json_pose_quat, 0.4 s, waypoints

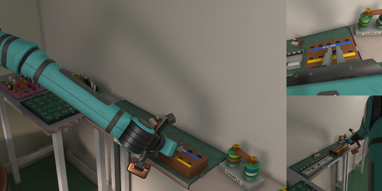R 996 -63 80, 54 62 -57, 75 -66 0, 14. Base. Camera 959 -1019 764, -7 88 -46, 100 8 1
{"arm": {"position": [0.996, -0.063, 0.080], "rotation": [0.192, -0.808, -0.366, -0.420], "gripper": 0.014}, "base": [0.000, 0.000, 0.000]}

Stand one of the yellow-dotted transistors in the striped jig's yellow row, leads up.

{"arm": {"position": [1.032, -0.100, 0.068], "rotation": [0.245, -0.733, -0.326, -0.544], "gripper": 0.009}}
